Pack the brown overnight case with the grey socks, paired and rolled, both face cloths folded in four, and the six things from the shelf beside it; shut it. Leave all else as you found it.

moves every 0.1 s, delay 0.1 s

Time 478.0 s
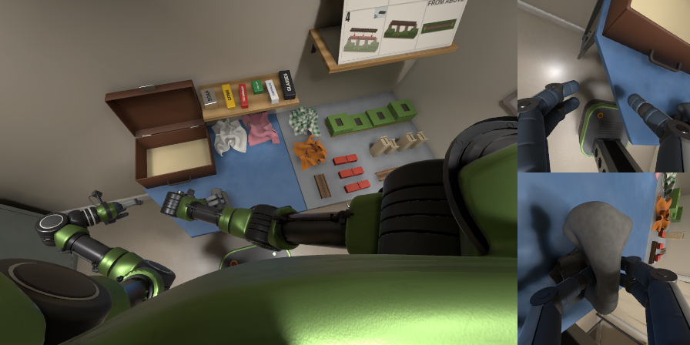C566 R460727315571559539552420529012t500486644i512515646m488515646e508646275 L377709305515591539587469539060t500539645i512462647m488462646e432658241

R497504496503499495500
hold
R501500499
hold
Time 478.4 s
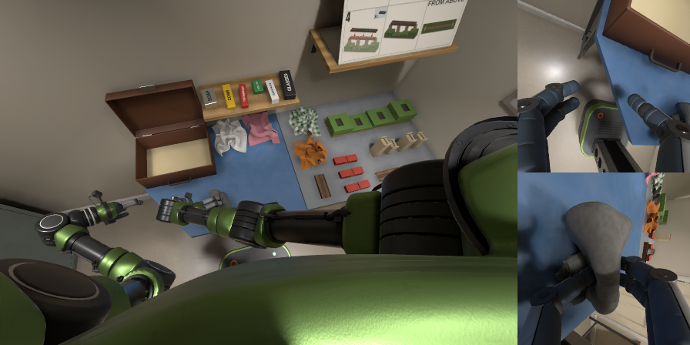C566 R459728314574553542546415526012t500486644i512515646m488515646e498640276 L377709305515591539587469539060t500539645i512462647m488462646e432658241

hold
hold
hold
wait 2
R501499499500500502500i500495498m500495498
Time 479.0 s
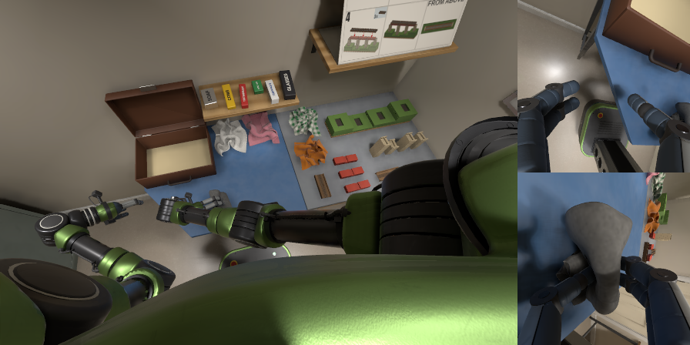C566 R459728314574553542546416527012t500486644i512515646m488515646e498640276 L377709305515591539587469539060t500539645i512462647m488462646e432658241

R501499499498499504500t500499500i500499499m500499499
R500499498497499506500t500494501i500503500m500504500
R500499498495500508500t500492502i500505501m500505501
R500499498494500510500t500490502i500508501m500508501
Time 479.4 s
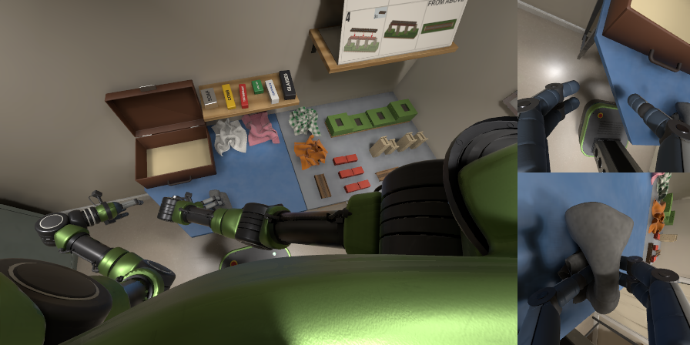C566 R458728314570558541550419529018t500482644i512518646m488518646e502643275 L377709305515591539587469539060t500539645i512462647m488462646e432658241

R499499498493500512500t500492501
R498499498493500513500t500493500i500506500m500506500
R498499498493500514500t500497500i500503500
R498498498492500514500t500496500i500504500m500505500
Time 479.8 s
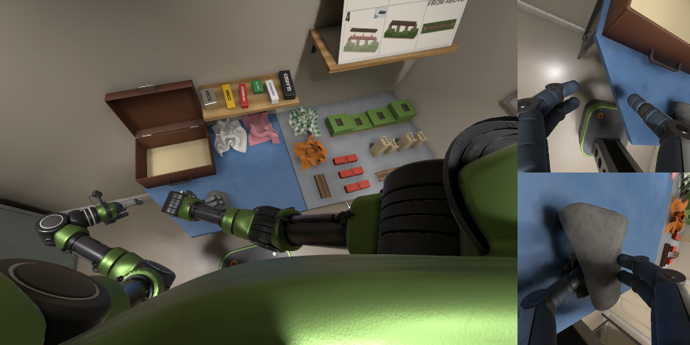C566 R457728313562570535561429535035t500473646i512525647m488525647e510648275 L377709305515591539587469539060t500539645i512462647m488462646e432658241

R499498498492500514500i500504500
R498498498492500514500t500495500i500505500m500505500
R498498498492500515500t500497500
R497498497492500515500t500495500i500505500m500505500
